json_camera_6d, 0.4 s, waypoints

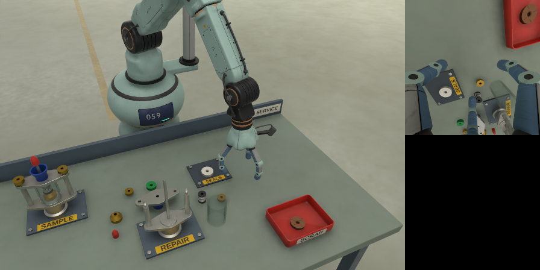R 127 99 957, 9 85 52, -38 52 -77, 103, tips 0 -60 146, 51 30 147, -52 30 147. Base. Camera 1566, 0 -79 -61
{"arm": {"position": [0.127, 0.099, 0.957], "rotation": [0.919, 0.132, -0.371, -0.383, 0.515, -0.767], "gripper": 0.103, "thumb": [0.000, -0.060, 0.146], "index": [0.051, 0.030, 0.147], "middle": [-0.052, 0.030, 0.147]}, "base": [0.000, 0.000, 0.000]}

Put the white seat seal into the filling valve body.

{"arm": {"position": [0.077, 0.074, 0.989], "rotation": [0.921, 0.141, -0.362, -0.380, 0.521, -0.764], "gripper": 0.089, "thumb": [0.000, -0.050, 0.146], "index": [0.045, 0.026, 0.147], "middle": [-0.045, 0.026, 0.147]}, "base": [0.000, 0.000, 0.000]}
